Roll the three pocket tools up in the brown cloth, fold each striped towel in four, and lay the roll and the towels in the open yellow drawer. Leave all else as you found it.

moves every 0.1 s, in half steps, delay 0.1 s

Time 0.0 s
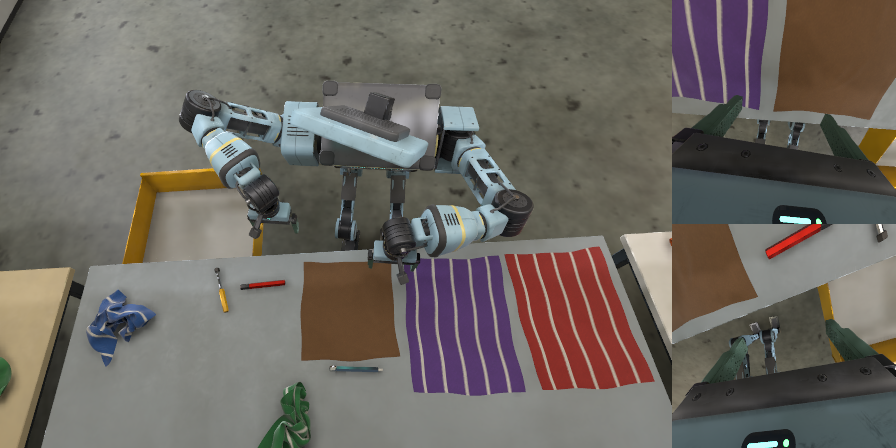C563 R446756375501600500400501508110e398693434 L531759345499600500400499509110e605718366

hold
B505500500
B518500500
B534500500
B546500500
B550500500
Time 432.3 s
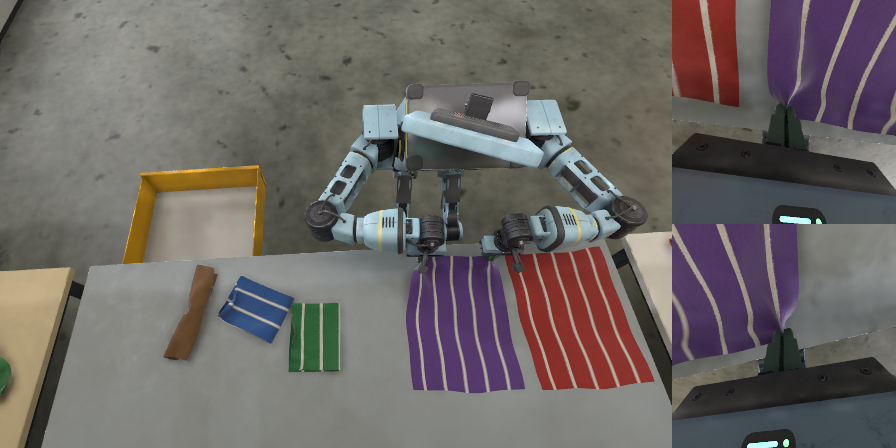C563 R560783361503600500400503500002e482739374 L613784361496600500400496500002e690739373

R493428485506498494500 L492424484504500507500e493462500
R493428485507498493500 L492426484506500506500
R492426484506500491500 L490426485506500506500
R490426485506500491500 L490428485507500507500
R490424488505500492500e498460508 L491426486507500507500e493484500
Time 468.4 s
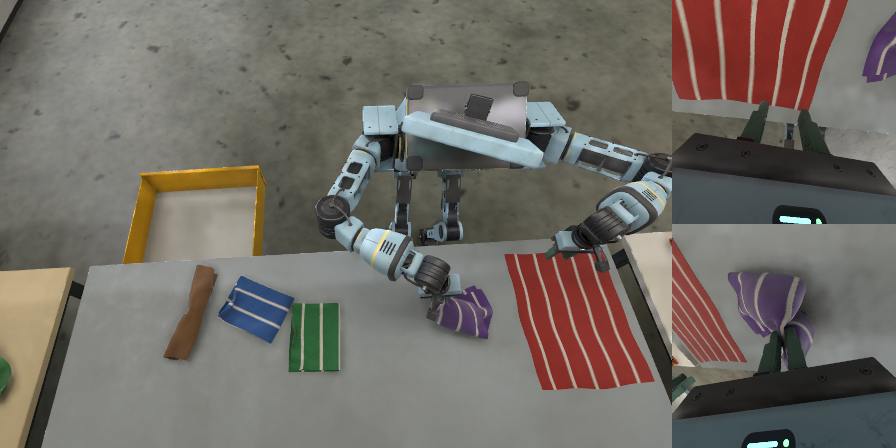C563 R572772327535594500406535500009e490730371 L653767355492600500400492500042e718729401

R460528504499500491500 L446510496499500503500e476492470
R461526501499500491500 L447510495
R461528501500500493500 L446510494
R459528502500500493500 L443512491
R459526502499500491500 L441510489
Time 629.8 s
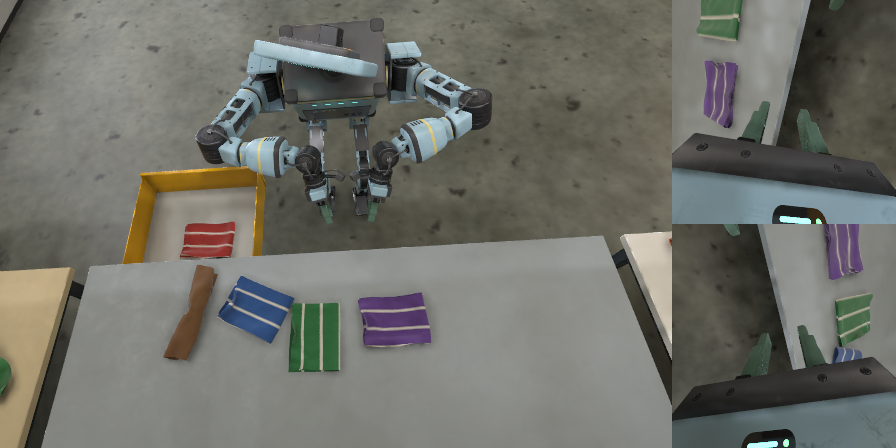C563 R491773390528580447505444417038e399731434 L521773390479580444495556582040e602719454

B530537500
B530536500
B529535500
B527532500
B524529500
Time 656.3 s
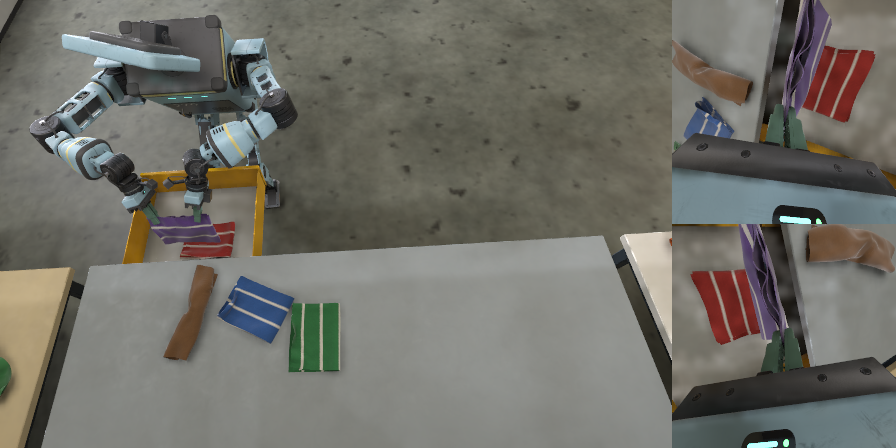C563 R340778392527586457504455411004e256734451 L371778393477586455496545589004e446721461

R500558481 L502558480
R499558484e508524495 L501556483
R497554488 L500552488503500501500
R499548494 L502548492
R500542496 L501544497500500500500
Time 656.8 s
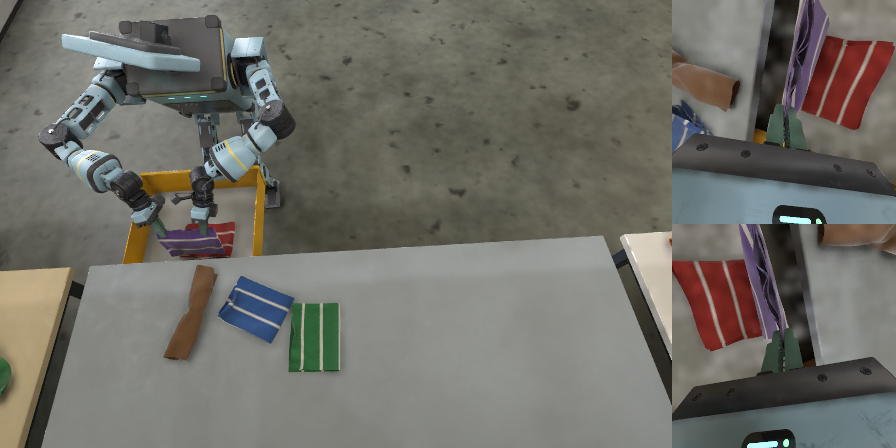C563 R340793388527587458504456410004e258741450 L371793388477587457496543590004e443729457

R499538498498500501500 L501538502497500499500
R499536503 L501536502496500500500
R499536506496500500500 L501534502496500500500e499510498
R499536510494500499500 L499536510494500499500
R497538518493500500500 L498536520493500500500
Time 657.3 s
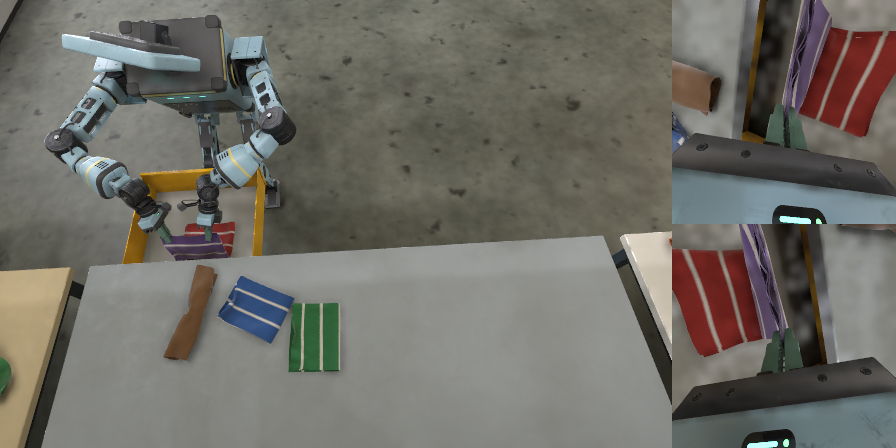C563 R340803388527586456505453412004e257746450 L371803388477586454496546588004e443733457

R498542530493500500500 L499540532493500500500
R499542540493500500500e485516507 L499542540493500500500
R498542546494500501500 L498542546492500498500
R496540547492500503500 L498542546492500498500
R498544546491500501500 L498542546493500500500
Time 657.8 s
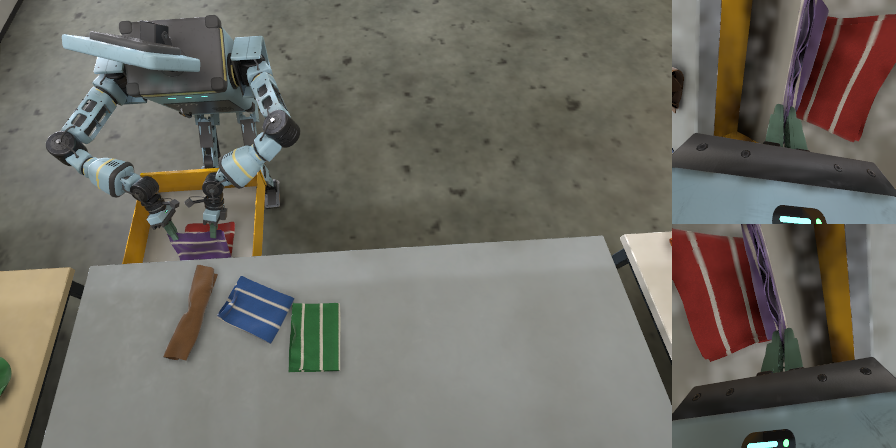C563 R340814398527582450504447415004e253752453 L370814398478582447496553585004e447740458

R499544543490500499500 L499542543493500500500
R497544544491500501500 L497542544490500499500
R497544544491500501500 L497542544490500499500
R499538540490500499500 L498538539490500499500
R500530533490500499500 L499530532490500499500e503530505
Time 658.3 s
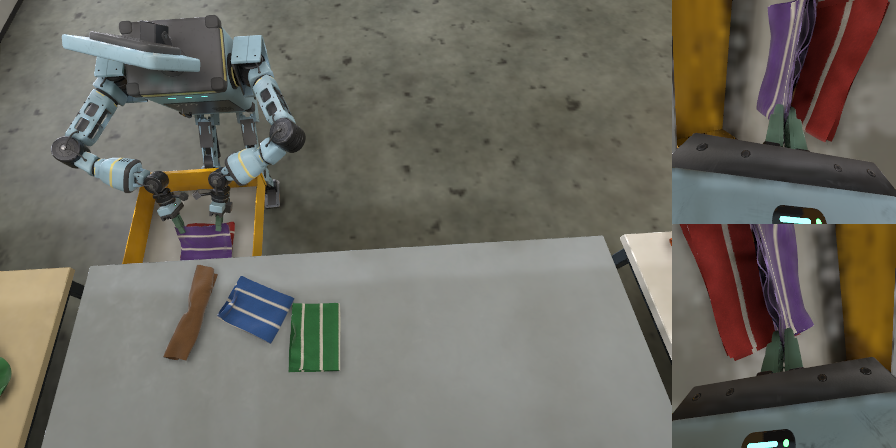C563 R339826409527577443504440420004e250762456 L370826410478578441496560580004e449751460

R498524527493500500500 L498524527493500500500e499522503
R498520520494500501500 L498520523494500499500
R499516517496500500500 L499516517494500499500
R500510512496500500500 L500508512496500500500
R500506507 L501504506496500500500
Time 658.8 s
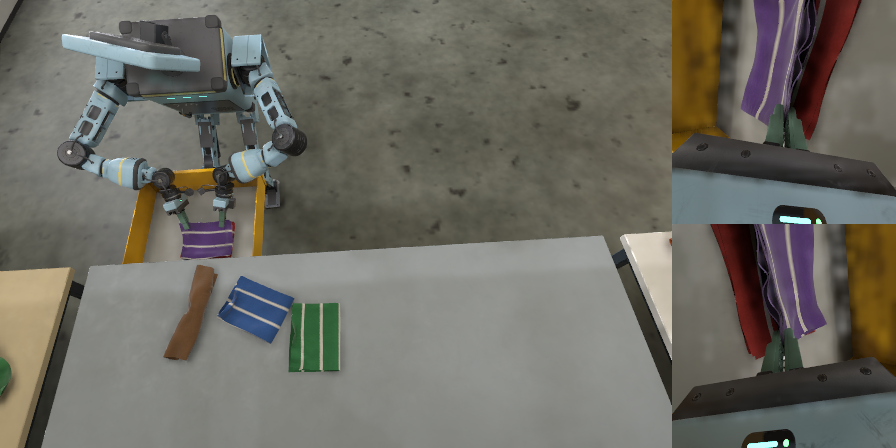C563 R339831415528573438503435424004e249768458 L369831416479574436496565576004e450756460

hold
hold
hold
hold
R501498497500500500510 L499500498503500501510
R500496496502500499513 L500498496503500501513
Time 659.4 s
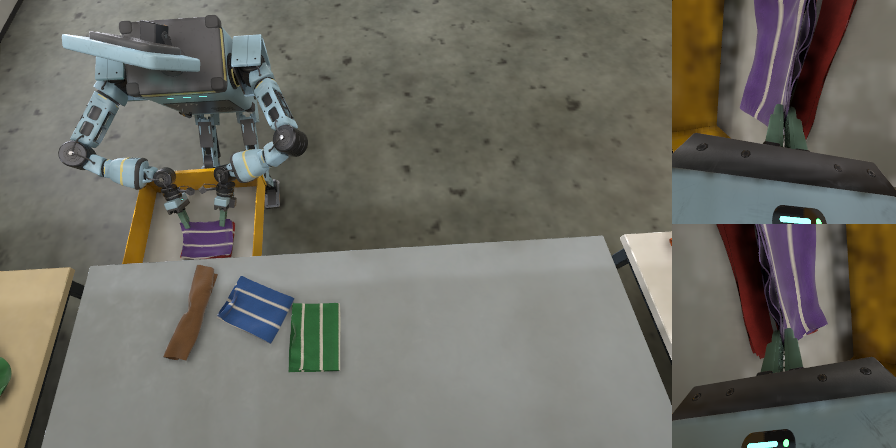C563 R339831416527573438503434425004e249768458 L370832417479573435496566575005e450757461

R499494494503500501500 L500494493503500501500
R499494494503500501508 L500494493504500500508
R501496494504500500500 L500494496
R501496497504500500503 L499496498504500500503
R500496512510500501500 L500498512510500501500
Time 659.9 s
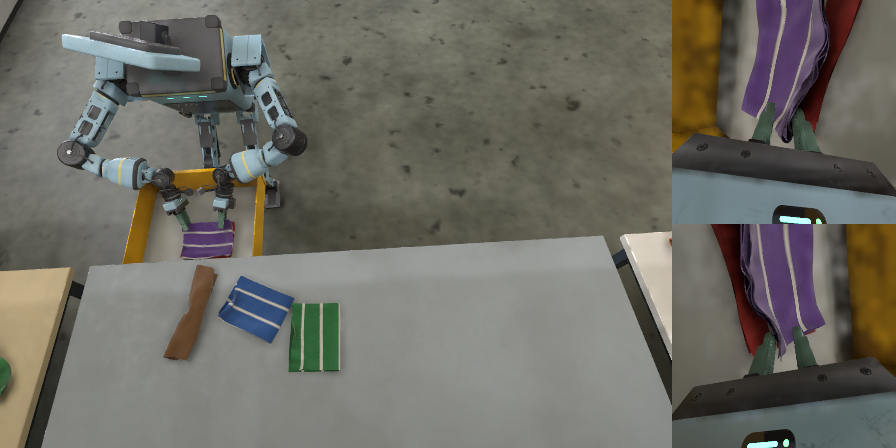C563 R339830415527575440503437423028e249766457 L370830415479575437496564577028e449754460

R499498524514500500503e500484496 L499498524515500502503
R499496529516500499500e497480495 L498494530517500501500
R499490529516500499504 L498488527516500499504
R499472522516500499500 L499474522514500500500
R501456513514500500500 L500458514513500501500e504454500
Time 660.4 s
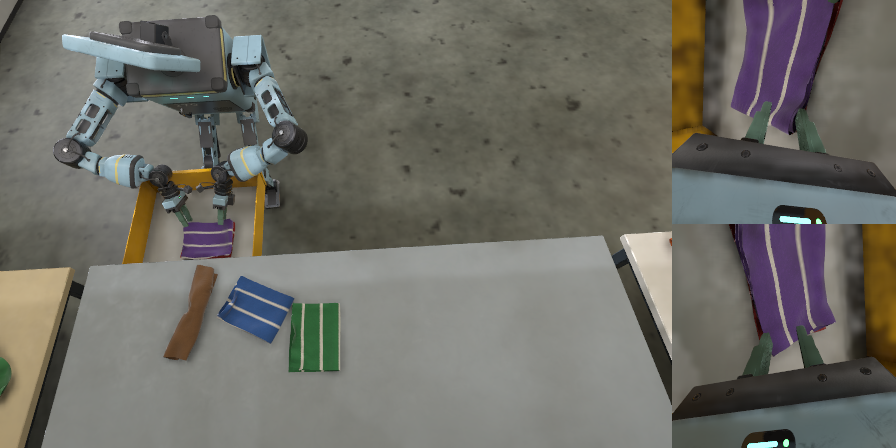C563 R338828421527582450504447415035e248761456 L369828421478583448496552585035e451749460

R502442503 L499444506
R501434497503500501504 L501434497503500501504
R502424492500500500500 L501426490
R503418486 L500418486
R504414483497500499500e498448497 L501416483497500499500e505442508
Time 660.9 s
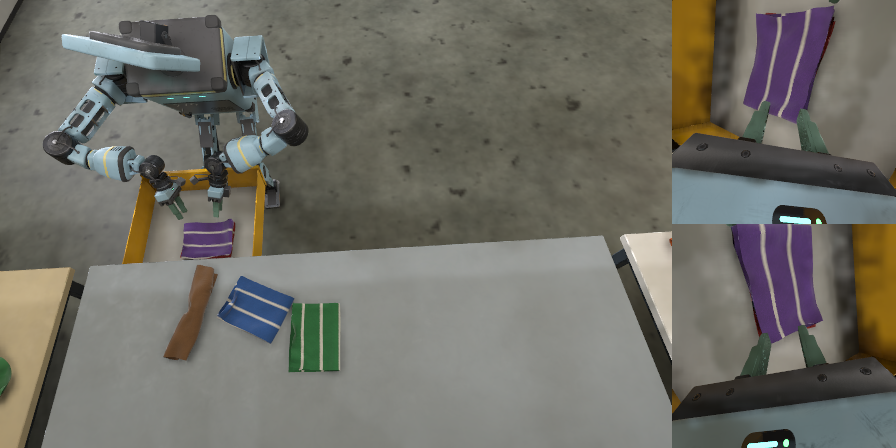C563 R338811421527585454504451413039e247750455 L369811421477585452496549587039e453736461

R502414480e494448499 L500414481
R500414474496500498500e500452500 L501414476496500500500
R501414468494500499500 L501416468494500499500
R503414463493500500500 L503416463493500500500
R502418461493500500500 L502418461493500500500
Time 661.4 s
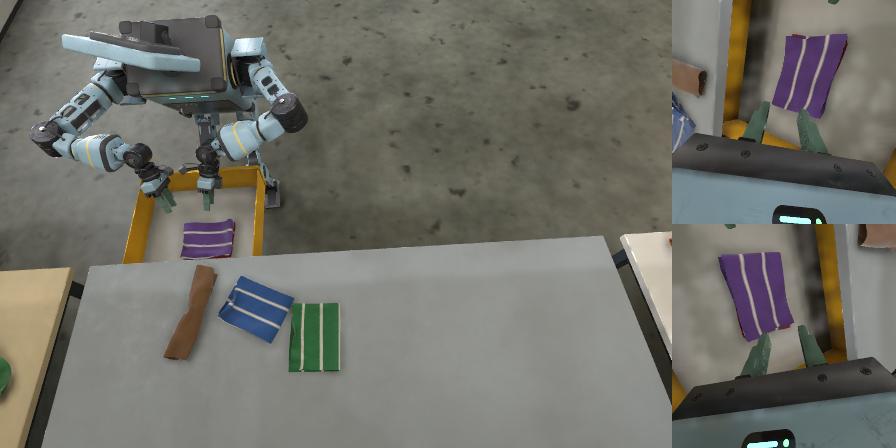C563 R339788414527583451504448415039e247737455 L370788415478583448496552585039e454723464

R502428466493500500500 L501428464493500500500e496464509
R501440471493502500500 L500442469493500500500
R501466483 L501466483
R501490494
hold
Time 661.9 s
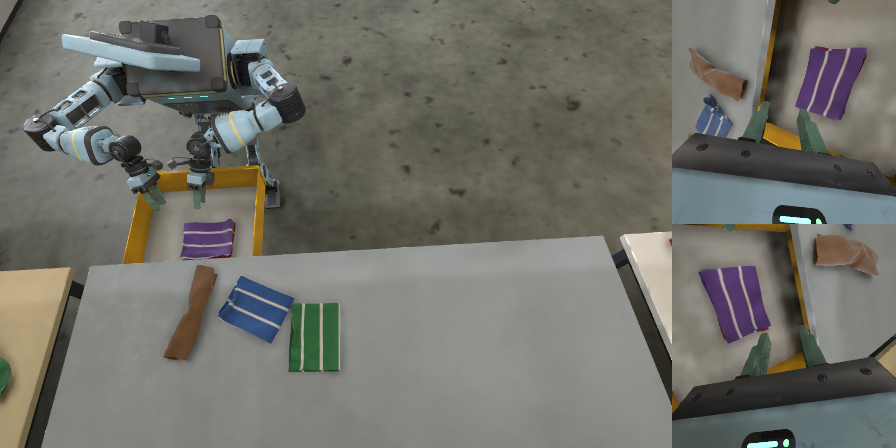C563 R339773408527580447504444417039e248732455 L370773408478580444496556582039e453717466

R499500498
L500500500
B500502500
R500500500 B500504500
B501507500
B501511500
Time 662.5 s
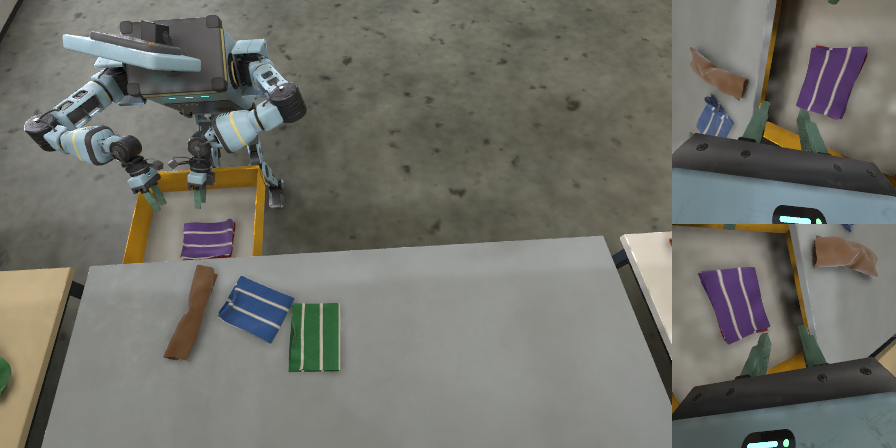C563 R341773407527580446504444418039e250732455 L371773408478580444496557582039e455717466

B501514500
B501517500
B501519500
B501522500
B502524500
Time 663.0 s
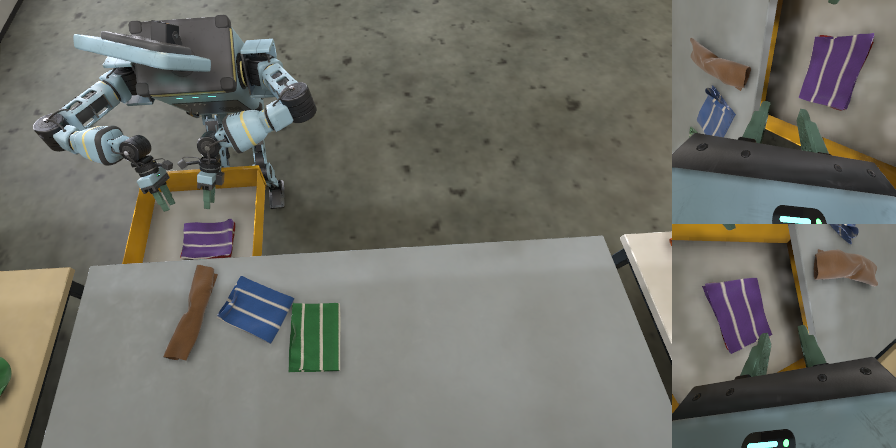C563 R350773407527580446504444418039e259732455 L381773408478580444496556582039e464717466

B502527500
B502529500
B502531500
B502533500
B502534500
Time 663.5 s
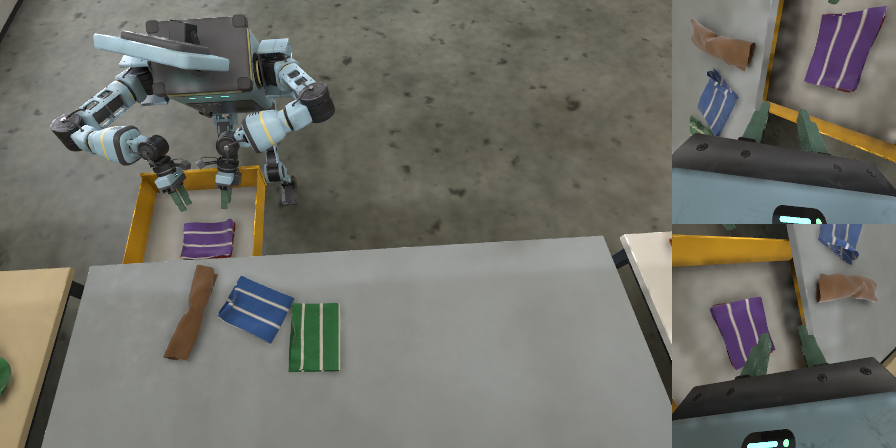C563 R366773407527580446504444418039e275732455 L397773407478580444496556582039e480717465

B502536500
B502537500
L500500500 B503538500
B503539500
B503540500
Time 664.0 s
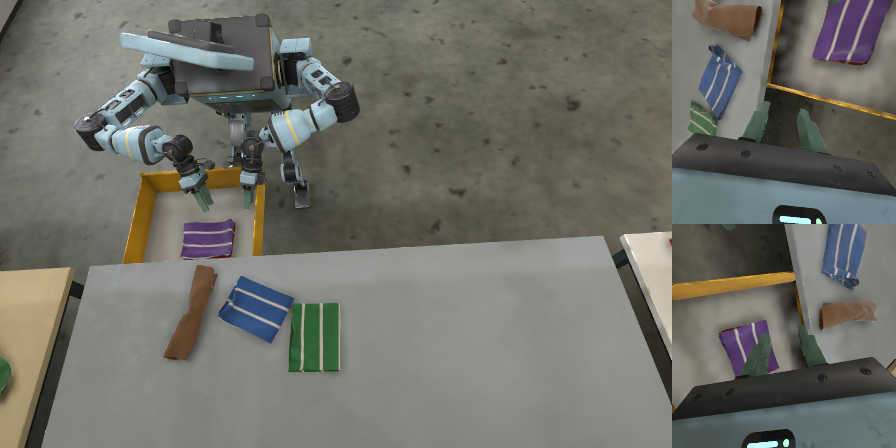C563 R386773406527580446504444418039e296732454 L417773407478580444496556582039e501717465

B502540500
B502540500
B502539500
B503539500
B503538500
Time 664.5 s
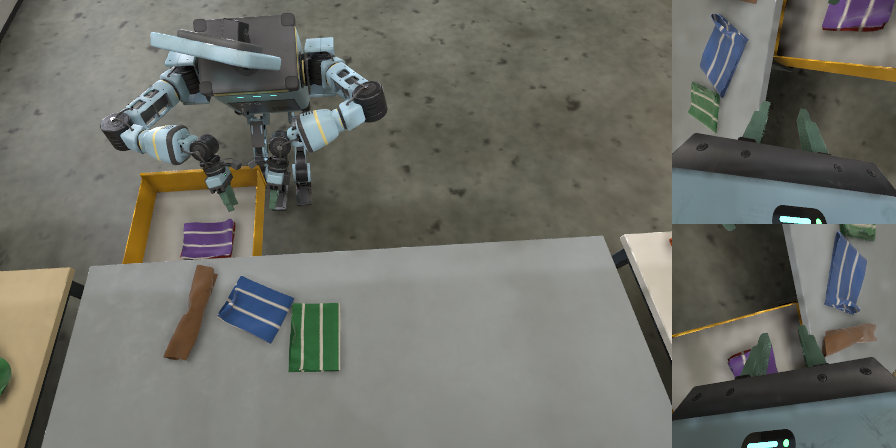C563 R408773406527580446504444418039e317732454 L439773407478580444496556582039e522717464

B503538500
B502536500
B502535500
B502533500
B502532500
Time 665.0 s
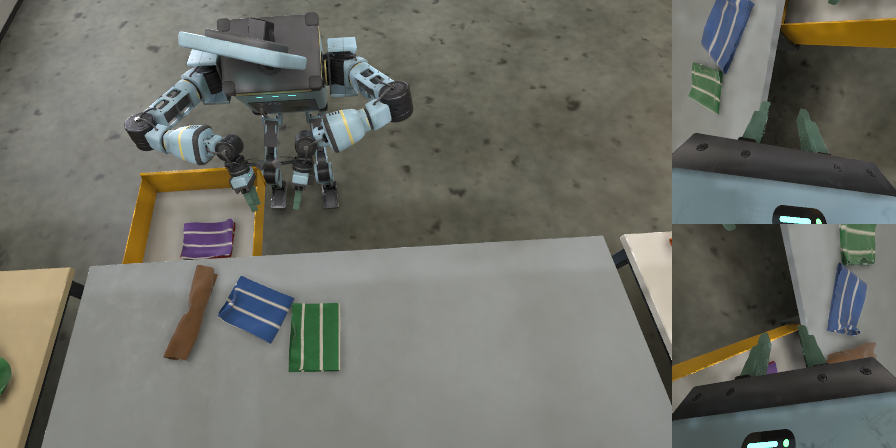C563 R428773406527580446504444418039e337732453 L458773406478580444496557582039e542717464

B502530500
B502527500
B502525500
B501523500
B501520500
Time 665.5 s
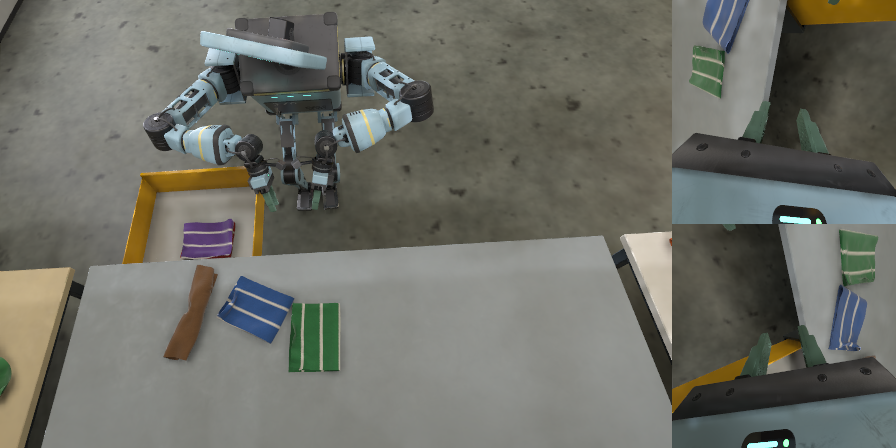C563 R442773405527580446504444418039e351732453 L473773406478580444496556582039e556717464

B501517501
B501514500
B501511500
B501508500
B500505500
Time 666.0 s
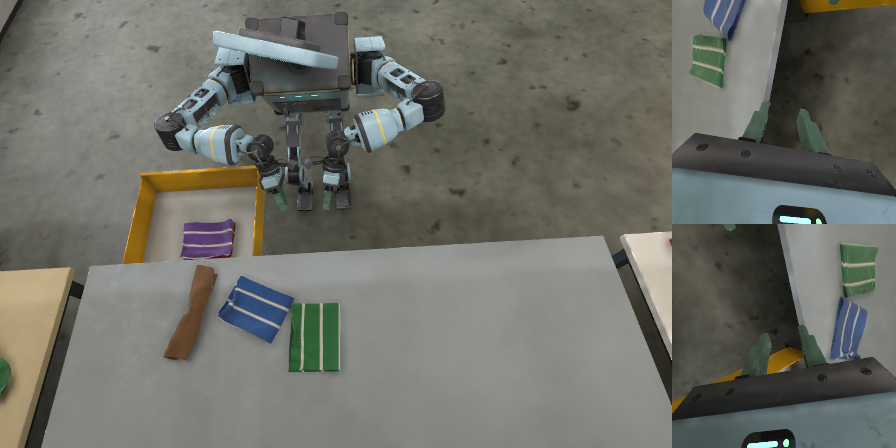C563 R450773405527580446504444418039e358732453 L480773406478580444496556582039e564717464

B500503500
B505503500
B514505500
B525509500
B535514501
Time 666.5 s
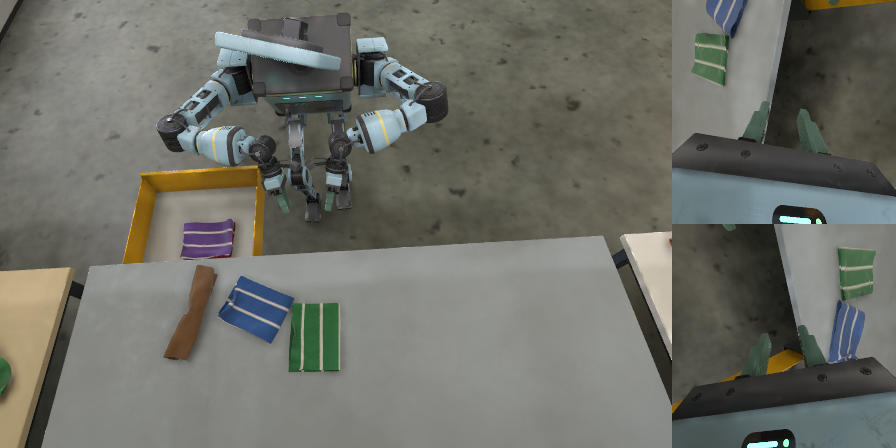C563 R452773400527580446504443418039e361732447 L483773401478580444496557582039e566717458

B544518501
B551520501
B556522500
B560523501
B562524501
